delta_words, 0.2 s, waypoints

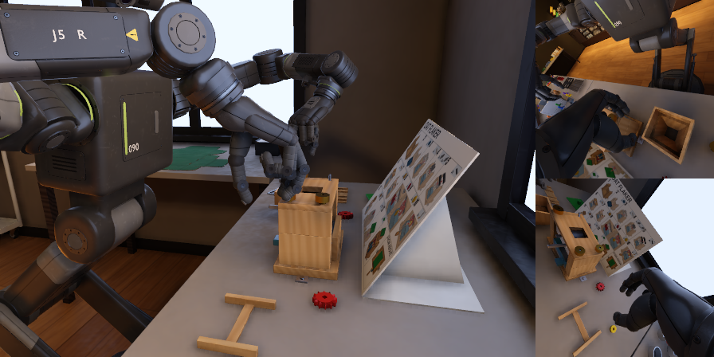R -6 156 474, 0 100 0, 96 0 29, 40, tips 15 19 124, 24 74 125, 6 74 125, -10 40 66, -21 39 59. L 84 184 867, 0 100 1, 82 -1 58, 40, tips 16 -20 124, 23 -74 126, 6 -75 126, -10 -40 66, -22 -39 59. Base. Camera 377, -1 28 96, 100 2 0

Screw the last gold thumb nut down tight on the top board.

R right 0 open 1t500500500i500500500m500500500r500500500l499500500 L right 4 down 10 away 35 ccw 22 open 1t500500500i500500500m500501500r500500500l501500500 B500500500
